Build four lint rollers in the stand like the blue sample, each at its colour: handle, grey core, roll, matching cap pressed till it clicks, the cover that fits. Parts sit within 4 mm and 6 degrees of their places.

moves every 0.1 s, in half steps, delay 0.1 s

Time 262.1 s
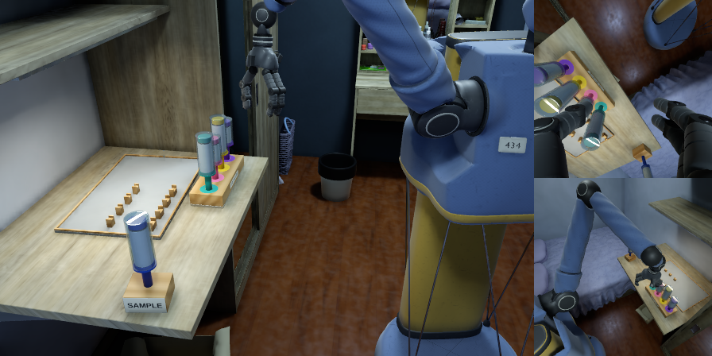C529 R494627593493598483570492429099t500438677i515560678m485560678e532506508

R531498499e494508493
R511500501
hold
hold
hold
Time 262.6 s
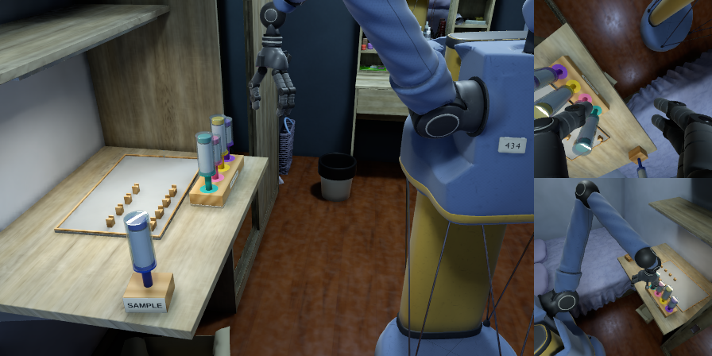C529 R497627593494598482570491429099t500438677i515560678m485560678e532506507

hold
R503498503
R505498504
hold
hold
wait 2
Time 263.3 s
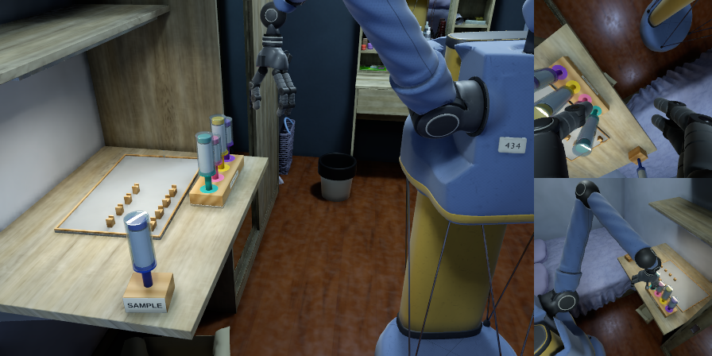C529 R497627593494598482570491429099t500438677i515560678m485560678e532506507

hold
hold
hold
hold
hold
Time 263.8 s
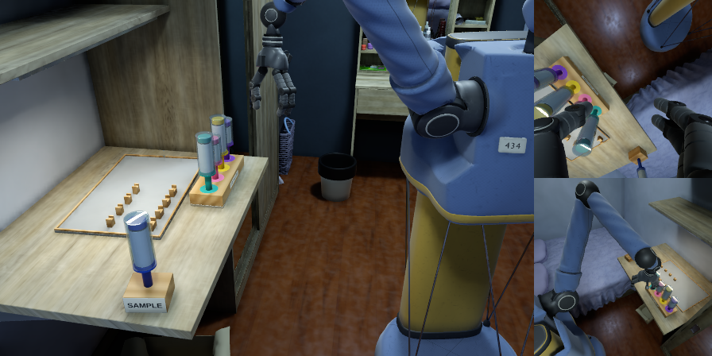C529 R497627593494598482570491429099t500438677i515560678m485560678e532506507

done
